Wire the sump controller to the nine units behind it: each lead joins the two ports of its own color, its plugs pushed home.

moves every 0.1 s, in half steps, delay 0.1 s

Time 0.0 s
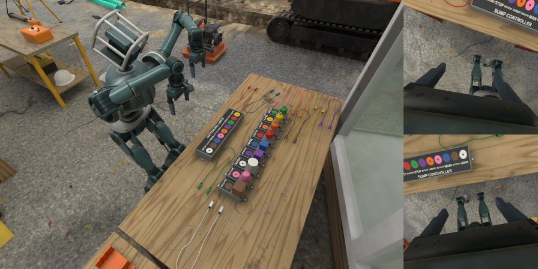C548 R470672451500600500451500413110e408629411 L492677535500600501451501413110e468628605

hold
R495502493
R488506481
R476510459
R462516438
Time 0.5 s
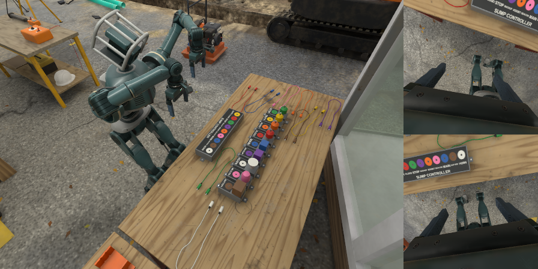C548 R469672450500600500451501413110e406629410 L492677535500600501451501413110e468628605

R450520416e435524447
R440524401e421530444
R436526397e415538445
R436528397e416544453
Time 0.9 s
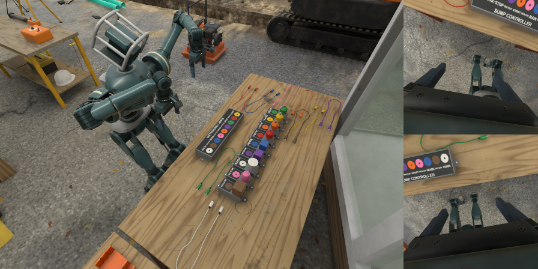C548 R457677430501600501451501413110e393635399 L492677535500600501451501413110e468628605

R436526395e418548461
R436526395e419550468
R436526395e424548476
R436526395e427548482
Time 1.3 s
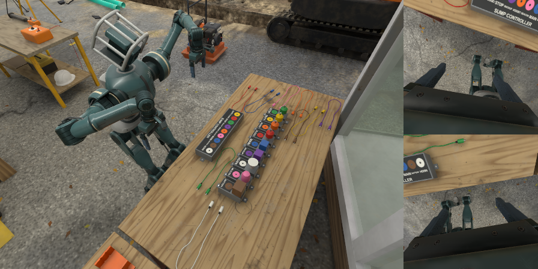C548 R443683407501600501451501413110e375645389 L492677535500600501451501413110e468628605

R436524395e433550487
R436526395e441548492
R440526403e450540497
R447522414e460532500
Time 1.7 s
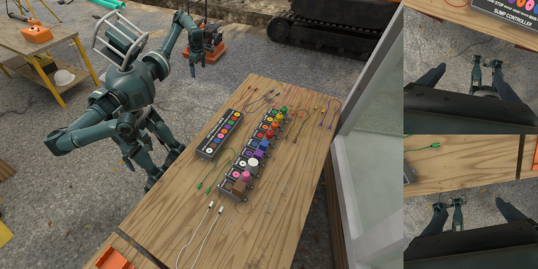C548 R430689384501600501451501413110e360656386 L492677535500600501451501413110e468628605

R461516434
R472510455
R486504476
R495502491
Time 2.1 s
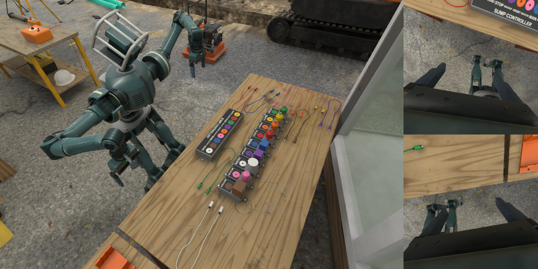C548 R422692371501600501451501413110e353662386 L492677535500600501451501413110e468628605

hold
hold
hold
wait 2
L500500498498498500500
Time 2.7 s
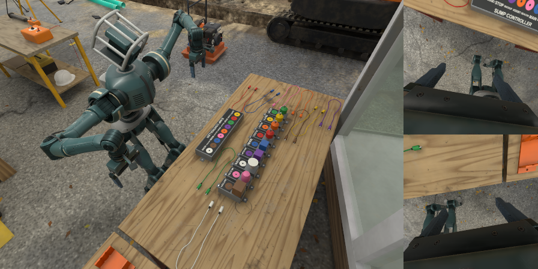C548 R421692371501600500451501413110e352662386 L492677535500600501451501413110e468628605

L502500496494496501500
L503500492490492503500e495506510
L505498488483488506500e491506513
L508494485477484508500e490510519
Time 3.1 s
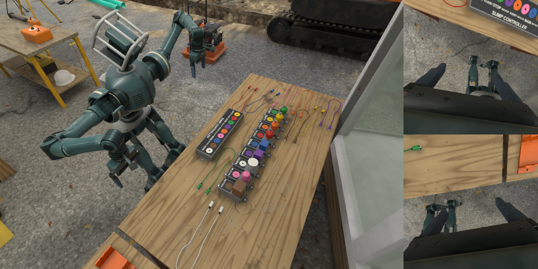C548 R421692371501600500451501413110e352663386 L492677534499600495454495411110e467628606

L512492481471480509500e490514523
L516490478465474510500e489518527
L523484474459470512500e487522531
R500500500 L529476473454466513500e487526533
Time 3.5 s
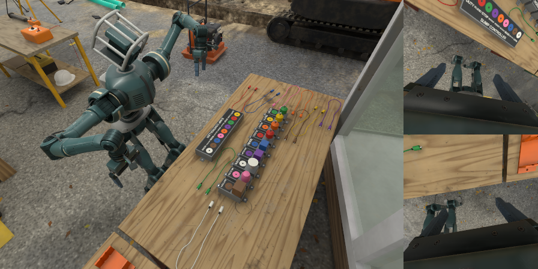C548 R421692371501600500451501413110e352662386 L495675529494596471471471409110e465631610

L537468472450464517500e487532533
L547460475444460518500e486536535
L558452480440456520500e488542535
L570444487435452523500e491546533
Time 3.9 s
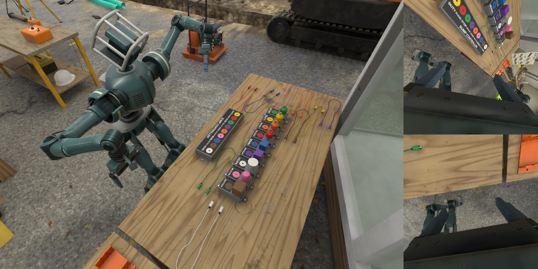C548 R421692371501600500451501413110e352662386 L503668523496576435502435424110e462638617

L581442498433450529500e493550531
L593440512430448531500e495554530
L606444525430446535500e502558524
L617452540430444539500e504560521
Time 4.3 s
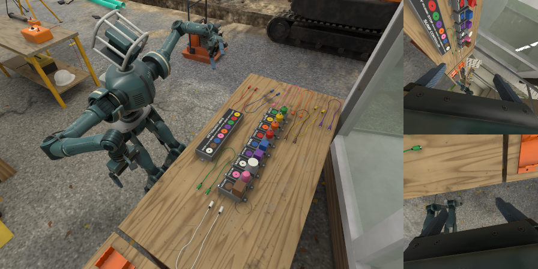C548 R421692371501600500451501413110e352662386 L522656523514536408541413473110e461648624

L625466555429444543500e509560515
L630486566429444547500
L631512574430444551500
L631540576434444554500
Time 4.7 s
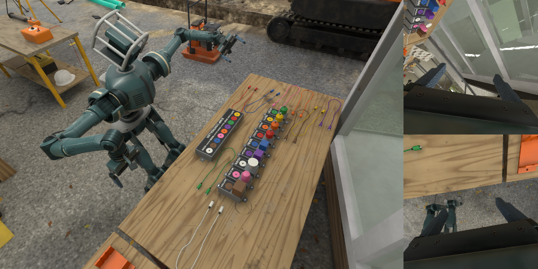C548 R421692371501600500451501413110e352662386 L549650534547497412566436538110e463662628

L623566573438446556500
L614592564444448559500
L599614552449450561500
Re500500502 L582634541455450564500e539542474
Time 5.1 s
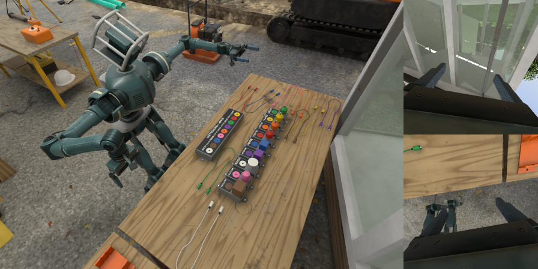C548 R421692371501600500451501413110e352662386 L575666548580492441559492581110e469674626

L561646528461450562500e543536470
L543646516470452559500e544526466
L525646511478454558500e544518462
L509634507484456555500e544512458
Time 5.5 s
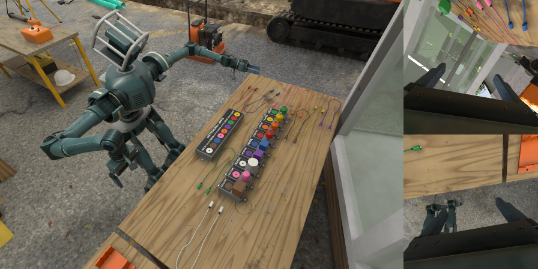C548 R421692371501600500451501413110e352662386 L587696552593522471520534592110e477682620

L497622508491456551500e543502458
L487604511497454548500e543496454
L478582514504456541500e539490456
L470566517508458535500e537486456
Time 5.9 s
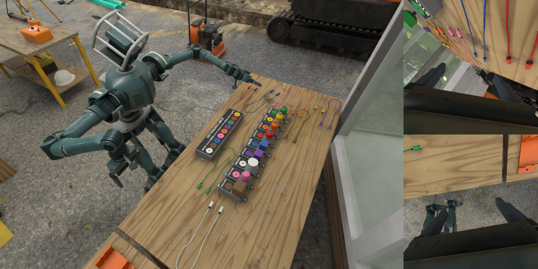C548 R421692371501600500451501413110e352662386 L587721554584554499476539589110e487683610

L467548523511458531500e530480461
L467530525513460526500e528478461
L467514527516464522500e524476464
Re500496500 L467504529516466518500e520474466
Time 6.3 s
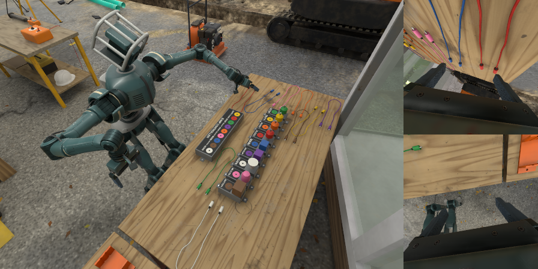C548 R421692371501600500451501413110e352663386 L580730559567569528443523579110e494679601

L469494529517468512500e517474468
L471486527517470510500e513476473
L475482526517474508500e511476475
L477480524516478506500e508482481
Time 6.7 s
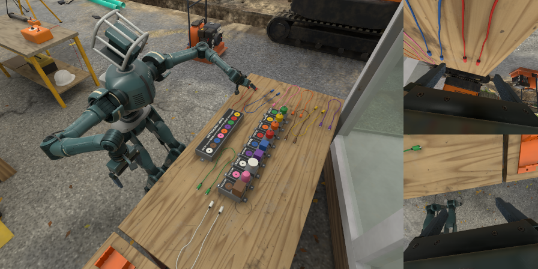C548 R421692371501600500451501413110e352662386 L575729565553569549426509567110e497674595

L482480518512482503500e506482484
L484484514510486503500e505486486
L489488509508490501500e503490490
L493492505504494500500e503496494
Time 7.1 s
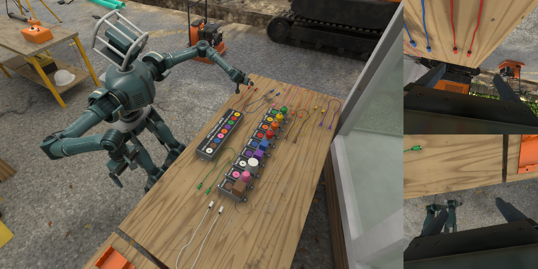C548 R421692371501600500451501413110e352662386 L570724569543565563417501556110e499670591

Le500496498
hold
hold
hold
L504506504500500500460
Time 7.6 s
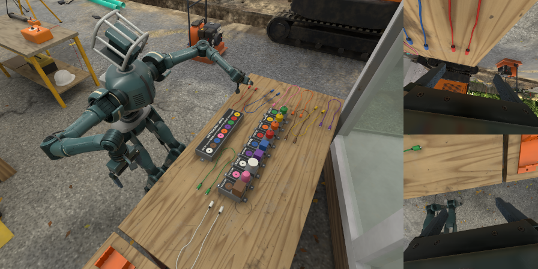C548 R421692371501600500451501413110e352662386 L570723570542564564416500554110e499669591

L505514511500500500460
L510524517500498500460
L514532522500498500460
L516536524500500500460
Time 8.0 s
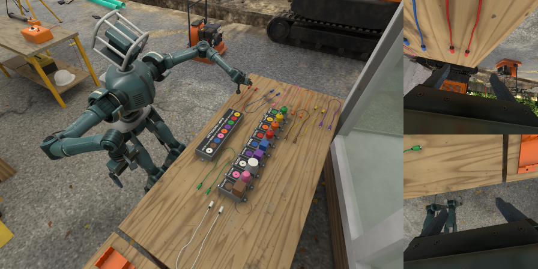C548 R421692371501600500451501413110e352662386 L572727573541564565416500554088e499670591

L515536526500500500460
L512526519500500498460
L507516511500500498467
L504508504500500500500
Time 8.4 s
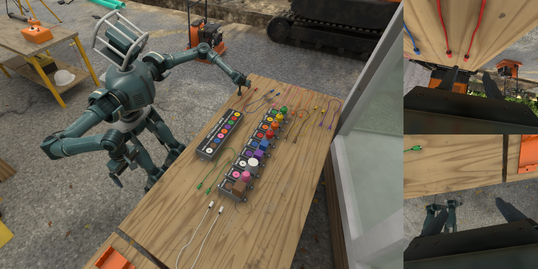C548 R421692371501600500451501413110e352662386 L574734577541564565416500554052e499673591

hold
hold
hold
L511508509500504500500
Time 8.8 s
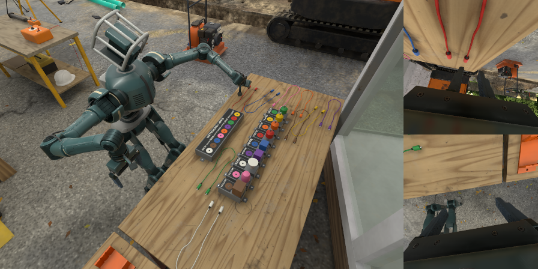C548 R421692371501600500451501413110e352662386 L575735577541564565416500553033e499674591

L526518521500508500500
L539532532500510500500
L545538535500510500500
L533532528
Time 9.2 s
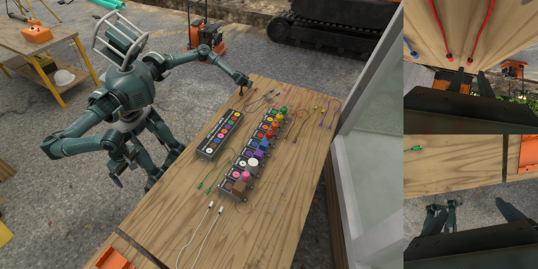C548 R421692371501600500451501413110e352662386 L581740582544564562419500558033e499676590

L518522516500504498500
L507510507
hold
hold
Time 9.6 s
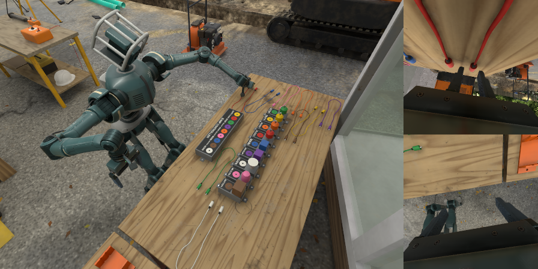C548 R421692371501600500451501413110e352662386 L585744585546564561420500560033e500679589

hold
L500504502
L500508502500498502500
L500510500
L500510498500500500500
L500510500
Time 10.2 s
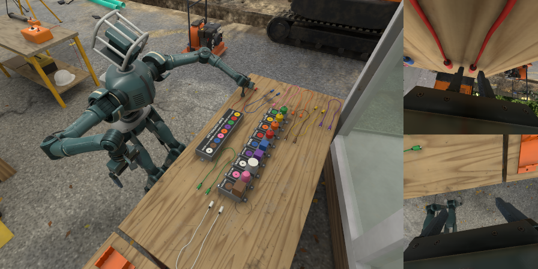C548 R421692371501600500451501413110e352662386 L585745585545565562420499560033e500680588

L500508500
L500508500
L500510500
L500500500
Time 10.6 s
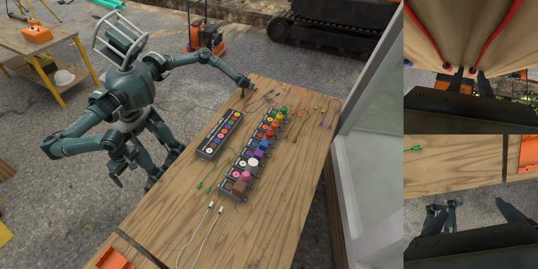C548 R421692371501600500451501413110e352662386 L585747585546564562420500560032e500680588

hold
hold
hold
hold
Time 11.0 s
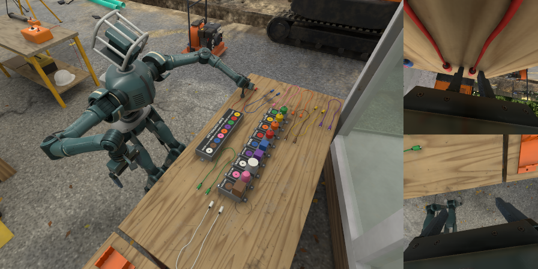C548 R421692371501600500451501413110e352662386 L585747585546564561420500560033e500680588

hold
L498500496500500500468
L495498491
hold
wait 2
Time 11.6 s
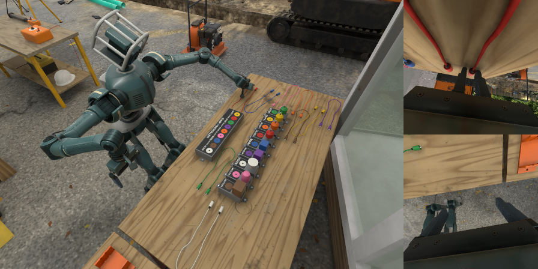C548 R421692371501600500451501413110e352662386 L584747584546564561420500560019e500680588

hold
hold
L500484500498498500500
L498464498494496499500
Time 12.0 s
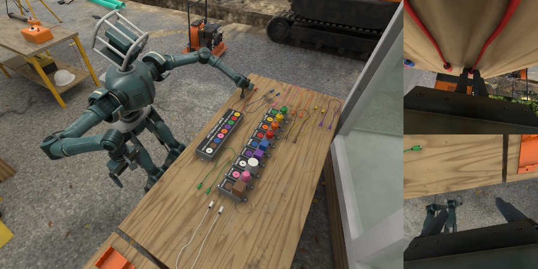C548 R421692371501600500451501413110e352662386 L584747584546564561420500560014e500680588

L495434493484490498500
L493410489476482496500
L490388481468476495500
L485378474462472494500e488454517
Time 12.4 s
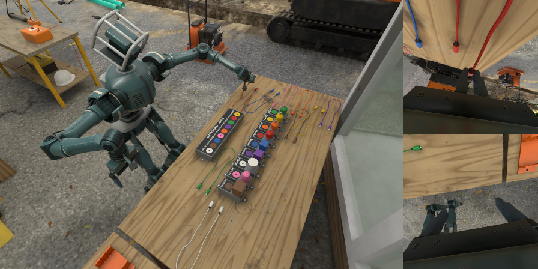C548 R421692371501600500451501413110e352662386 L583730583541571557414509551014e499675592

L481378468458470494500e491454509
L478386462459468492500e492456503
L470406443459468492500
L458426421458468494500
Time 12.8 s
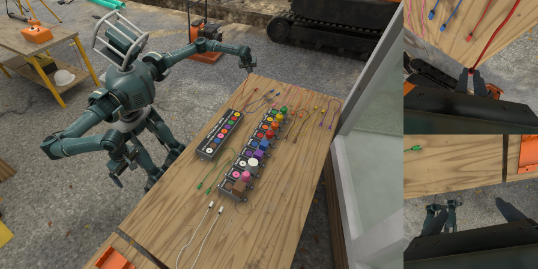C548 R421692371501600500451501413110e352662386 L578704576535584541407527524014e496665595

L446450400458468494500
L437468385459468492500
L432476378459468492500
L432478378456468494500e500492496
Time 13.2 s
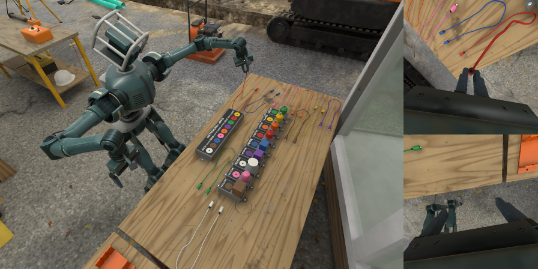C548 R421692371501600500451501413110e352662386 L566693553533592520407535492014e496662595

L432478378456466494500
L436484379456466494500
L448504382457468492500
L461528387457468492500
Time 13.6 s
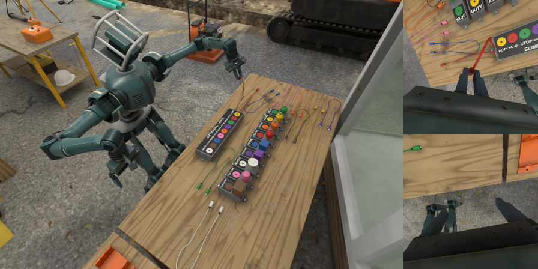C548 R421692371501600500451501413110e352662386 L553689531535594500413532462014e496661593

L479560395459468492500e512522485
L492586401459466492500e511530487
L499600409459468490500
L500606420459470490500
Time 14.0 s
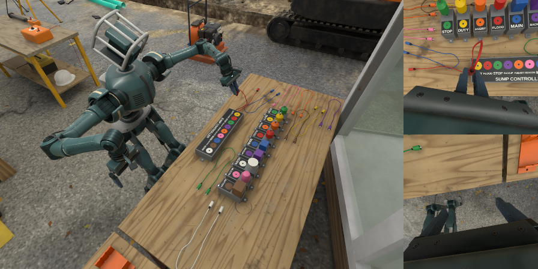C548 R421692371501600500451501413110e352662386 L546703505544587478430518431014e499665590

L498600439465474492500
L494586459473480493500
L492562481483488494500
L492538495490494497500
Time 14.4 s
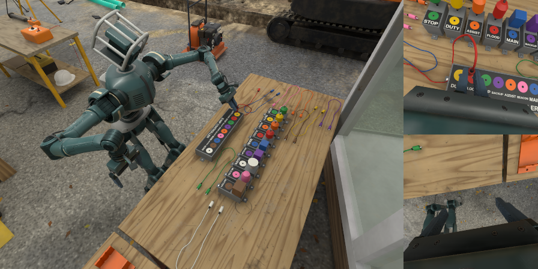C548 R421692371501600500451501413110e352662386 L545722493552578466443502418014e501676587

L496518502
hold
L500502500500500500500
hold
L498502500
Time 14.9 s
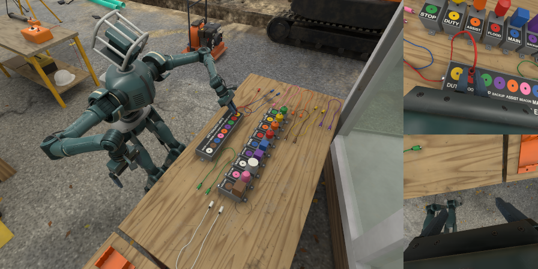C548 R421692371501600500451501413110e352662386 L544725493553577464445500417014e500678588

L492508495
L487514493
L489518493
L494516497
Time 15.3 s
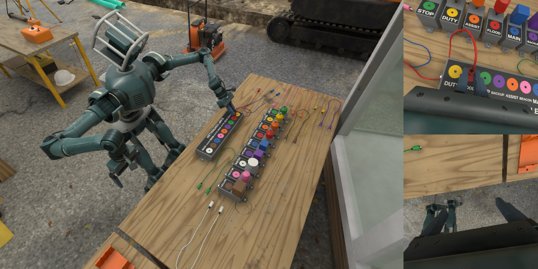C548 R421692371501600500451501413110e352662386 L542727492553577464445500417014e501679587

L498510500
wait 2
L500500500
hold
L500506500
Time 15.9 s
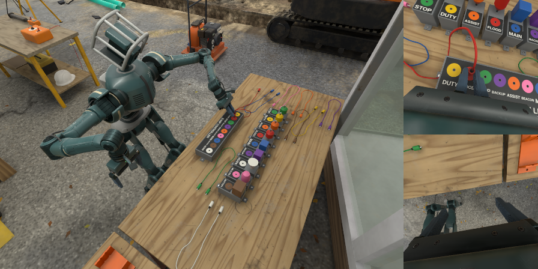C548 R421692371501600500451501413110e352662386 L542729492553577464444500417014e501680587

L500512498
L500516500
L500518500
L500522500
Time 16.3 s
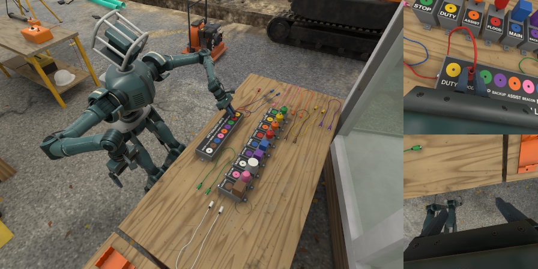C548 R421692371501600500451501413110e352662386 L542730492554576464445500417014e501681587

L500526502
L500532502
L502536502
hold
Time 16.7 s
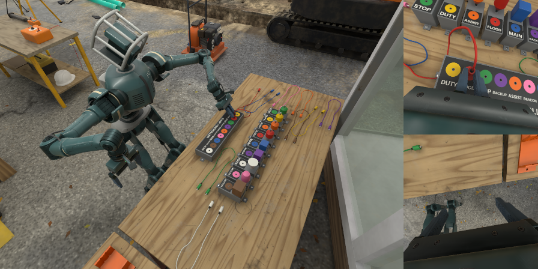C548 R421692371501600500451501413110e352662386 L541731492555575463444500417014e501682587

hold
L500528502
hold
L500526502
L500518502
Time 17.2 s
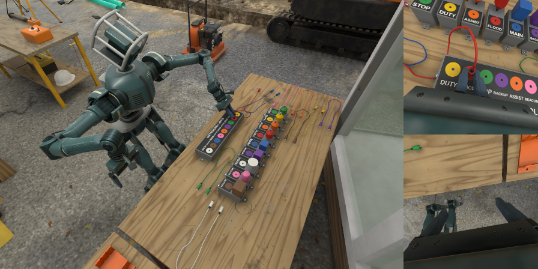C548 R421692371501600500451501413110e352662386 L542732492555575463444499417014e501682587

L500510502
L500508500
hold
hold
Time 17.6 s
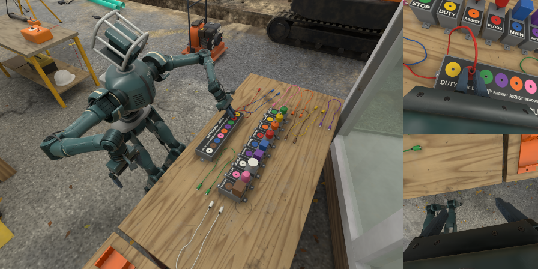C548 R421692371501600500451501413110e352662386 L542732492554576463444499417014e501682587

hold
L500504502
L500500502
hold
hold
L500498500
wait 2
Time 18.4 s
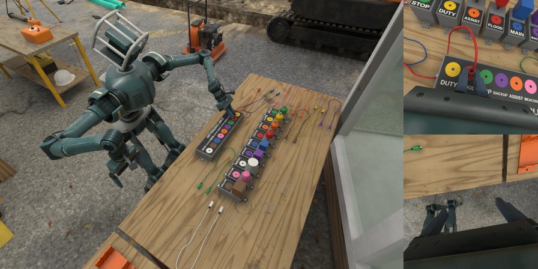C548 R421692371501600500451501413110e352662386 L542732492553577464444500417014e501682587

hold
L500496502500500500511
hold
hold
hold
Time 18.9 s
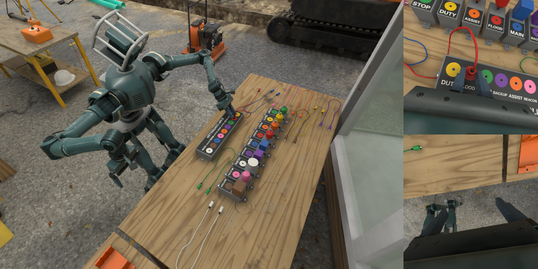C548 R421692371501600500451501413110e352662386 L542731492553577464444499417025e501682587

hold
L496488502502500500500
L492472503506504501500
L485446507514510503500
L483424510520516504500
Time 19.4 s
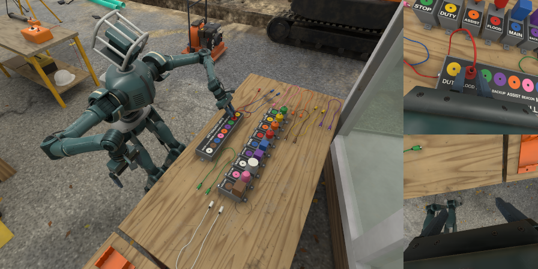C548 R421692371501600500451501413110e352662386 L541728492553577465444501417025e501680587

L481414508526520505500e503450486
L483418506527522507500e504446480
L489436505521518506500
L494460503514510503500
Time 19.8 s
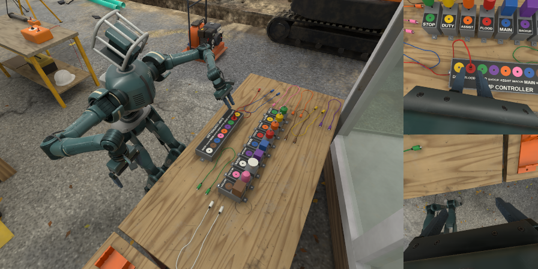C548 R421692371501600500451501413110e352662386 L538713494548583472434512426025e501670585

L498482504508504501500
L500494500
hold
hold
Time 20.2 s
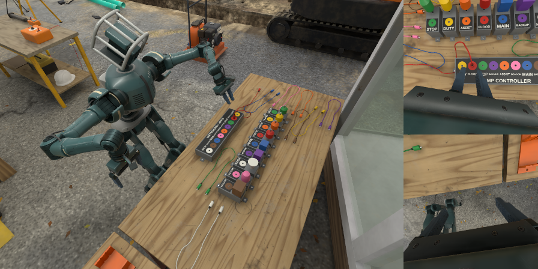C548 R421692371501600500451501413110e352662386 L537706495544587477429518432025e501667583

B501500501
B509502508
B523507522
B538511536
B547514545
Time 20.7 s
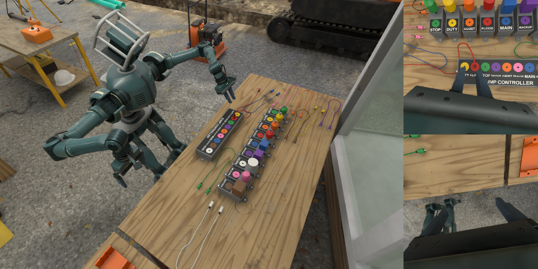C548 R429692371501600500453501412110e360662384 L541705498545586478431518430025e504667585

B549515547
B545514543
B535510532
B519505518
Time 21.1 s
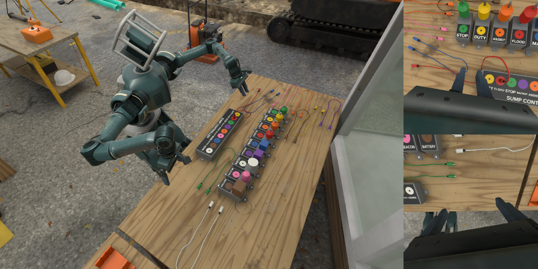C548 R470692374500600500466501406110e399662378 L564706515547587484441518421025e514667596

hold
hold
hold
hold
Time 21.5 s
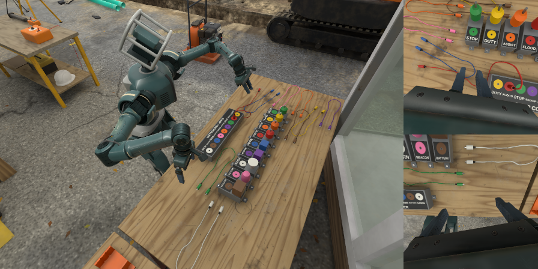C548 R479692375501600501468501405110e408662377 L568706519548587486444518419025e517667599

hold
hold
L501502506504504502500
L507508513510508505500
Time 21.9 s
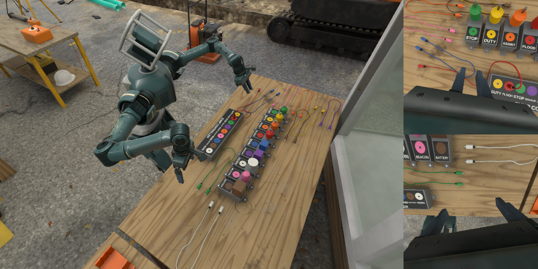C548 R479692375501600500468501405110e408662377 L568706519548587486444518419025e516667599

L512516523519516508500
L517520534529524511500
L520524542535528514500
L523526547539530516500
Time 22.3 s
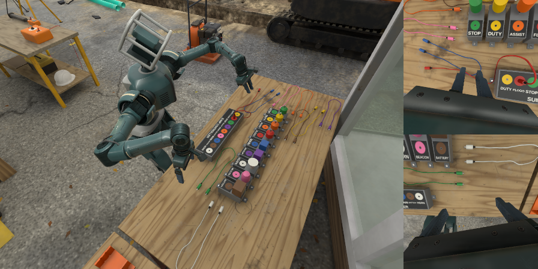C548 R479692375501600500468501405110e408662377 L571709524542591493434525429025e517667597

L525524549541532516500
L525520551541534516500
L525518553541534516500
L527516553541532516500e509488475
